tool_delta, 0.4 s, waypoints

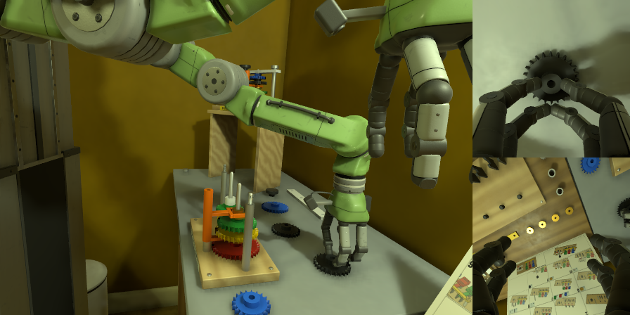R 164 37 241, 9 100 -2, 20 0 98, 100, tips 18 -58 146, 18 58 146, -18 58 146, -18 -58 146. L 242 309 536, 3 100 1, -8 0 100, 21, tips 18 18 146, 18 -19 146, -18 -6 142, -18 6 142. Base. Camera 335, 1 20 98, 100 -5 0

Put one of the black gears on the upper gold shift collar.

R500500500500500500501t500500500i500500501m500500501r500500501 L517503440501500501485t500488496i500518494m500506498r500494498 B500500500
